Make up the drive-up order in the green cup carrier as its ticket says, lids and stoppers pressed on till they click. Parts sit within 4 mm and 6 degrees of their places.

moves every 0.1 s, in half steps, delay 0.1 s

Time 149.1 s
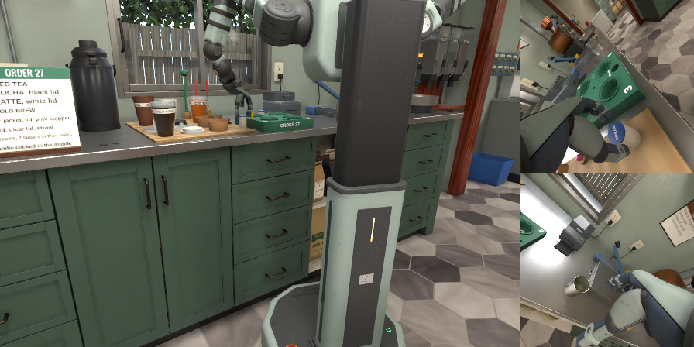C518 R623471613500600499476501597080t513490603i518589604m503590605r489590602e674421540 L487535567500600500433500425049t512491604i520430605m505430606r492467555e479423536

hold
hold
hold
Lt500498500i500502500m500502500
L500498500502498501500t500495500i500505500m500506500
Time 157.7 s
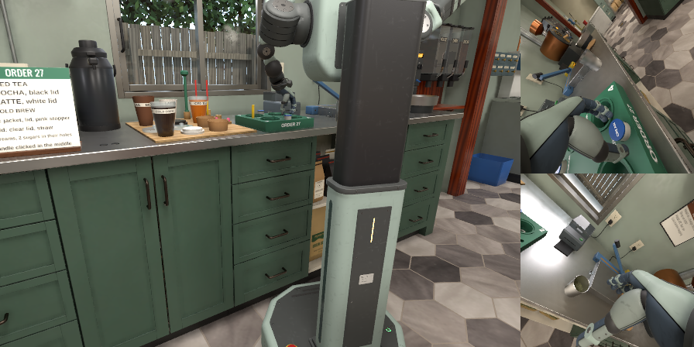C518 R623472613500600499476501597080t513490603i518589604m503590605r489590602e674421540 L534533584497600501434499425049t512491605i520432606m505428605r492466555e515420546

L448470477500494500500
L420480469501490498500
L401486466501488498500
L393490467498488499500
L391494471498488499500
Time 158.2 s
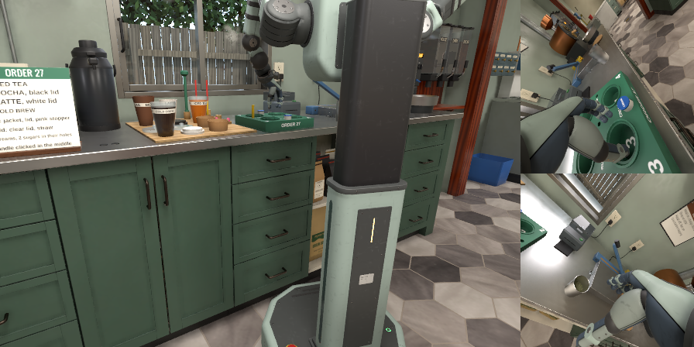C518 R623471613500600499476501597080t513490603i518589604m503590605r489590602e674421540 L516526578498600501439499420048t512491605i520431606m505430605r492466555e505414540

L389496477500488500500
L388498483501488498500
L388500490500488500500
L386504496500488500500
L386504504500486500500
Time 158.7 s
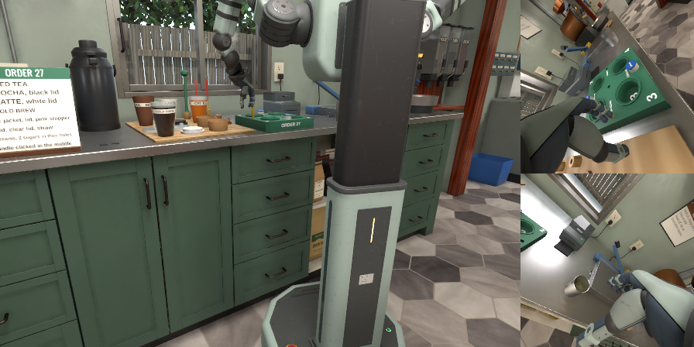C518 R623471613500600499476501597080t513490603i518589604m503590605r489590602e674421540 L487526574498600501448500414048t512491605i520431606m505430605r492466555e485415533

L388506512498486499500
L391506519498488499500
L395510523501488498500
L401512525503488499500
L417512526500490500500
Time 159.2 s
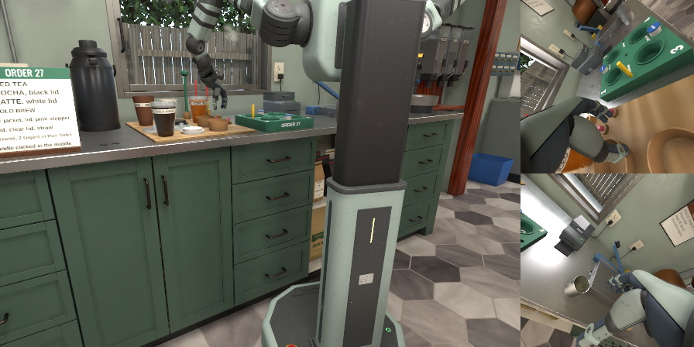C518 R623471613500600499476501597080t513490603i518589604m503590605r489590602e674421540 L459528578500600500458500409048t512491605i520431606m505430605r492466555e471423529

L437512521500492500500
L460514515
L479512508502498501500
L493506503
L500500500
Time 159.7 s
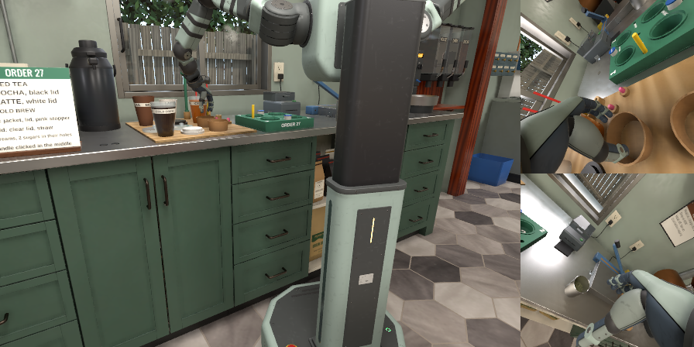C518 R622471613500600499476501597080t513490603i518589604m503590605r489590602e674421540 L446532583500600500463500407048t512491605i520431606m505430605r492466555e464432528

hold
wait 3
L506498499
hold
hold
hold
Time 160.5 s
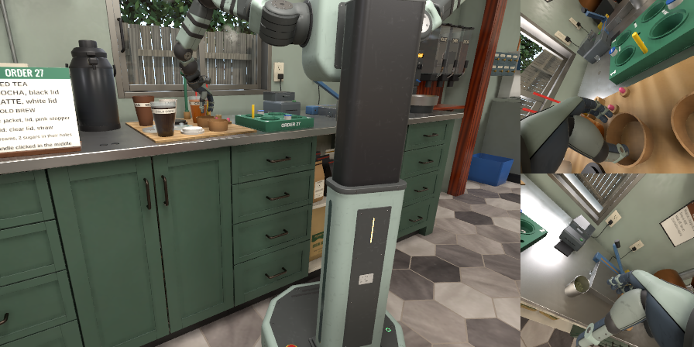C518 R622471613500600499476501597080t513490603i518589604m503590605r489590602e674421540 L447532583500600501463500407048t512491605i520431606m505430605r492466555e464432528

Li500499500
Lt500507501i500491499m500496500r500500502
Lt501521497i499476494m500484497r499499515
Lt501532490i498466488m499474494r498472539
Lt501532484i498468485m498468489r497440537
Lt499522487m498473488r499425516
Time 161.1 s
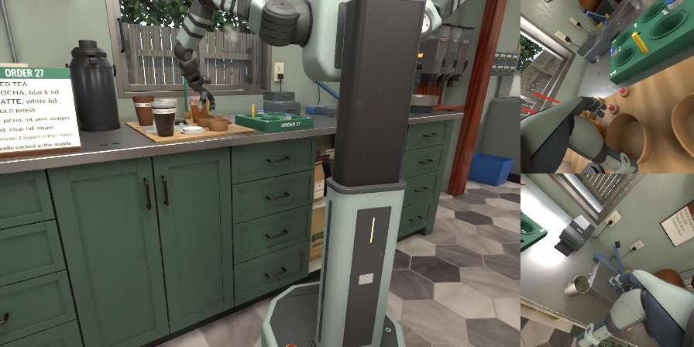C518 R622471613500600499476501597080t513490603i518589604m503590605r489590602e674421540 L447532583500600501463500407081t513515601i519404599m505411602r490458584e464432528

Lt500510492
Lt500504496
Lr500492495
Lt500499501i500502502m500504503r500503503
Lt500495505i500506505m500508506r500508506
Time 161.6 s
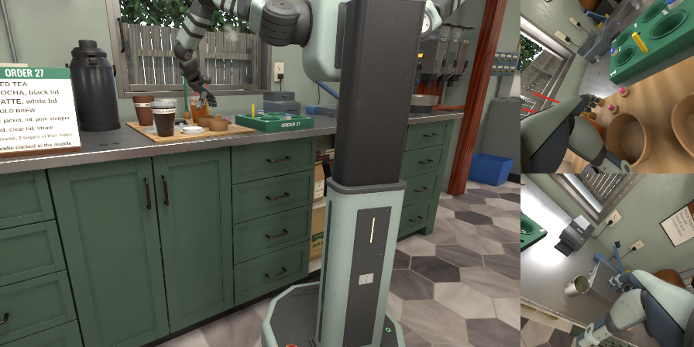C518 R622471613500600499476501597080t513490603i518589604m503590605r489590602e674421540 L447532583500600501463500407081t513531589i518390590m503390592r490390588e464432528

Lt500491507i500509507m500510507r500512509
Lt500489508i500511508m500511508r500511508
Li500511508m500505504r500505503
Lt500494503i500505503m500505503r500504502
Lt500495503i500505503m500503502r500502501
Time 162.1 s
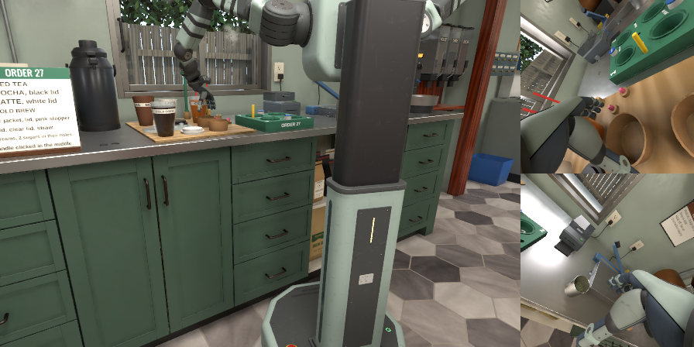C518 R622471613500600499476501597080t513490603i518589604m503590605r489590602e674421540 L447532583500600501463500407081t513520599i518403600m503402601r490403598e464432528

Lt500501499i500504501m500504501
Lt500507496i500501500m500501500r500499500
Lt500501499i500501500m500501500r500501500
Lt500497502i500499500
Lt500495502
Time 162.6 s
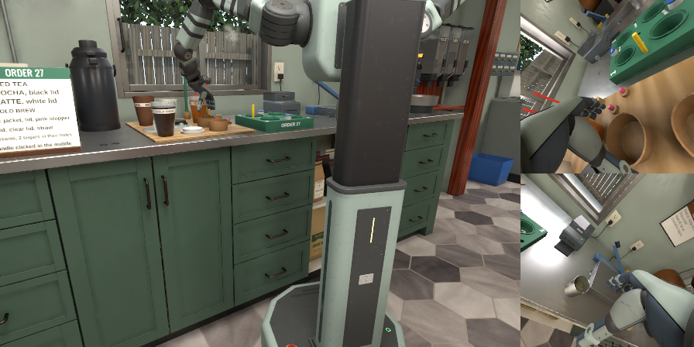C518 R622471613500600499476501597080t513490603i518589604m503590605r489590602e674421540 L447532583500600501463500407081t513521598i518406601m503405602r490404599e464432528

Lt500497501
Li500501501
Lt500495502i500504502m500502501
Lt500499501i499500500m500500501
Li500499499m500499500
hold
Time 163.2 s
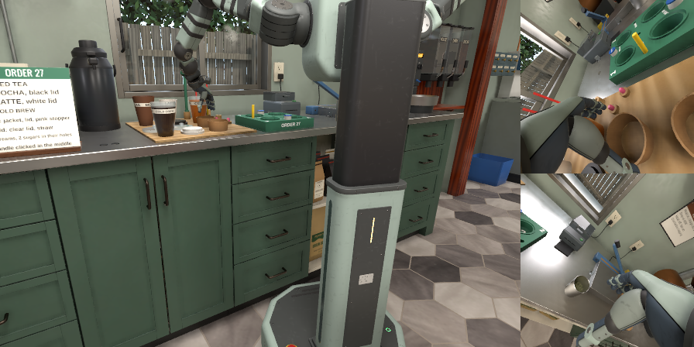C518 R622471613500600499476501597080t513490603i518589604m503590605r489590602e674421540 L447532583500600501463500407081t513514601i518408603m503406603r490405599e464432528

L501504498
L501524498498498499500
L499540497
L499542497
L499530497
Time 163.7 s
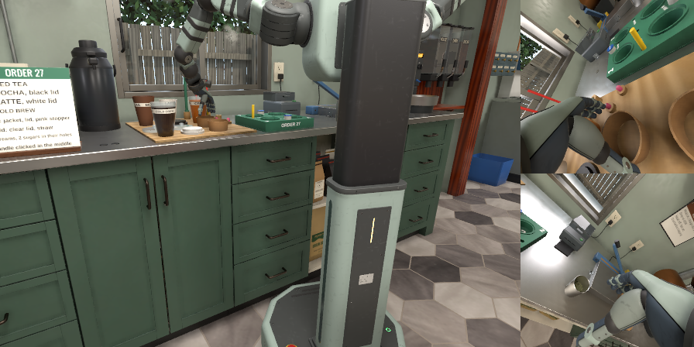C518 R623471613500600499476501597080t513490603i518589604m503590605r489590602e674421540 L447536583500600500464500407081t513515601i518406601m503405602r490405599e463436529

L500516496
hold
hold
hold
Lt500498501i500501501m500503501r500501501
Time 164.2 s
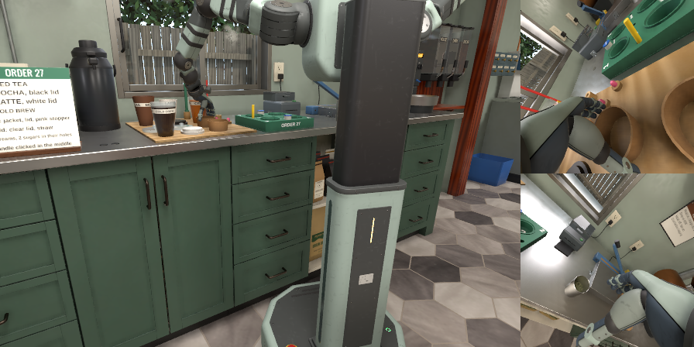C518 R622471613500600499476501597080t513490603i518589604m503590605r489590602e674421540 L447541583500600500464500407081t513515601i518406601m503405602r490405599e462439530

L502498501t500494503i500505503m500506503r500504503
Lt500491504i500508504m500509503r500507503
L501498498t500489503i500511503m500511502r500510502
Lt500489502i500512502m500511501r500511501
Lt500503499i500498499m500511500r500511500
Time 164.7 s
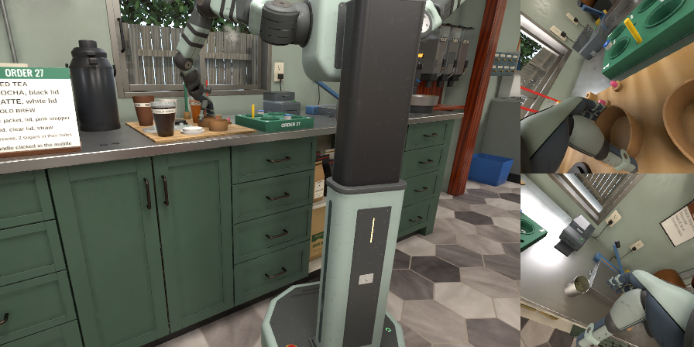C518 R622471613500600499476501597080t513490603i518589604m503590605r489590602e674421540 L447541583500600500464500407081t513508604i518413605m504415605r490414602e463439530

Lt500499500i500502501m500499500r500504500
Lt500494502i500503502m500498500
Li500506502m500496500
Lt499490503i500509501m500504500r500502500
Lm500505500r500504500
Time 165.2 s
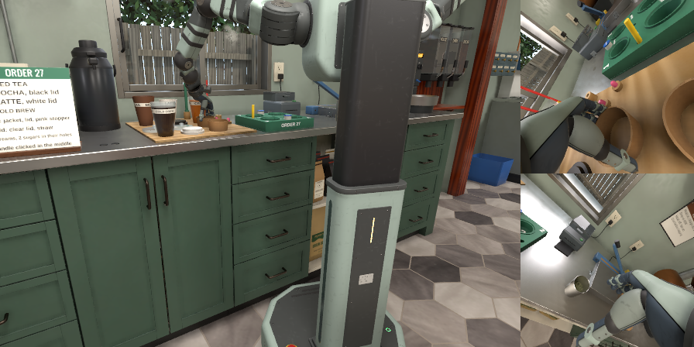C518 R622471613500600499476501597080t513490603i518589604m503590605r489590602e674421540 L447541583500600500464500407081t513508604i518415605m503415605r490420602e462439530

Lt500491502i499507500
L501496498r500501500
L501482498i500503500r500501500
L507464500
L524454511
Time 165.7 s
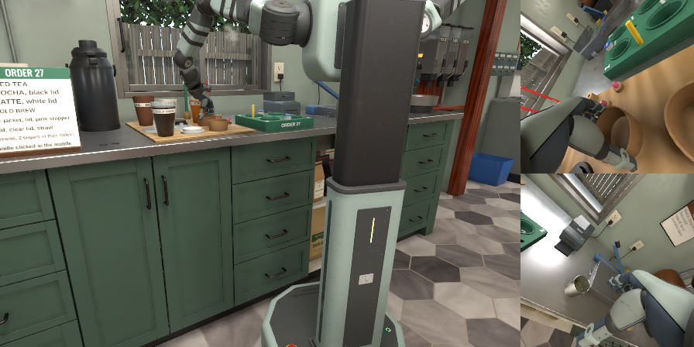C518 R622471613500600499476501597080t513490603i518589604m503590605r489590602e674421540 L447538583500600500464500407076t513507604i518418605m503418605r490421602e463438530

L547454523
L571458538
L586462547
L591468551i500504501r500502500
L594472550
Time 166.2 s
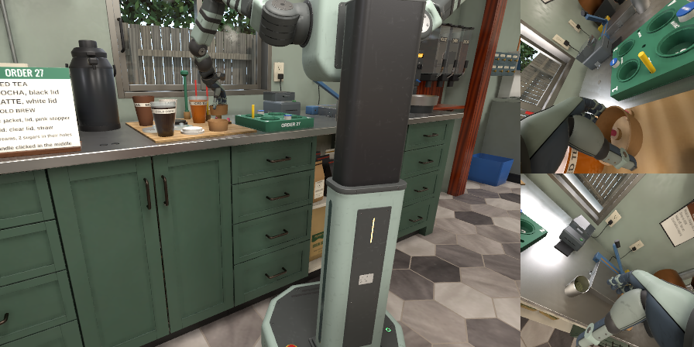C518 R622471613500600499476501597080t513490603i518589604m503590605r489590602e674421540 L462528592500600500464500407075t513506605i518418605m503418605r490421602e472428533

L594476550
L592478549
L592482549503502499500
L593484552
L593486552
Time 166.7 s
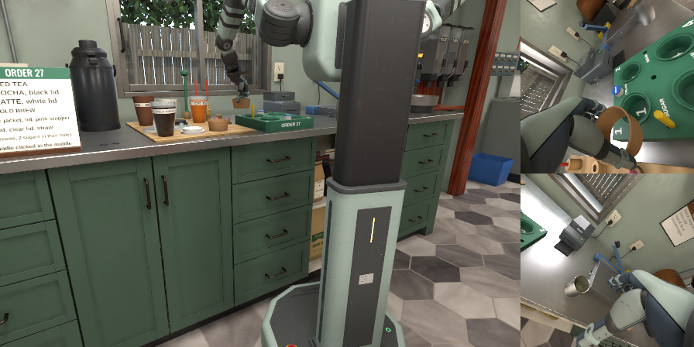C518 R623471613500600499476501597080t513490603i518589604m503590605r489590602e674421540 L486523606500600500463500407074t513506605i518419605m503419605r490422602e487422540

L593490552
L594494550
L593496552
L589500550
L584508546
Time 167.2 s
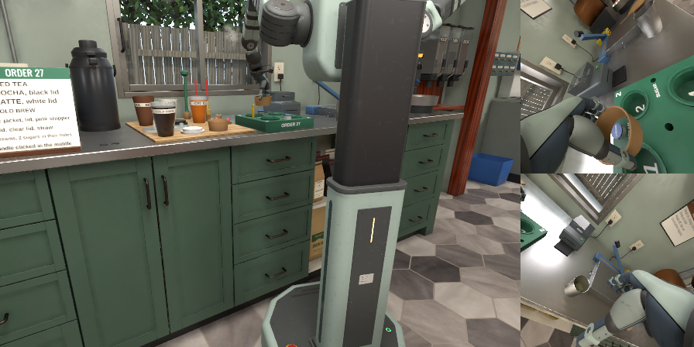C518 R623472613500600499476501597080t513490603i518589604m503590605r489590602e674421540 L511521620500600500463500407074t513505605i518419605m503419605r490422602e502423546

L571516538
L556522528
L533524516
L515522507
L504512500
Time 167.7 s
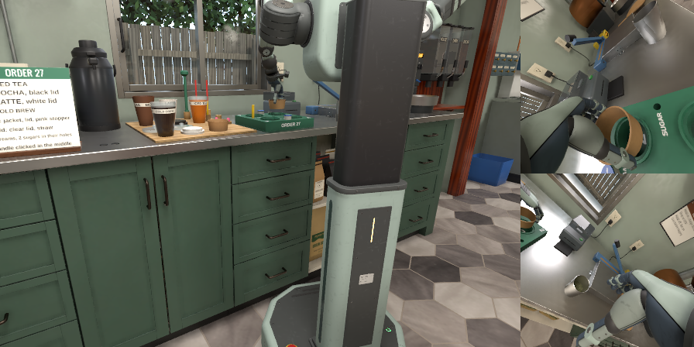C518 R623472613500600499476501597080t513490603i518589604m503590605r489590602e674421540 L526527628500600500463500407074t513505605i518419605m503419605r490422602e512431552

L499504497
hold
hold
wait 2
L497498498
L495498497
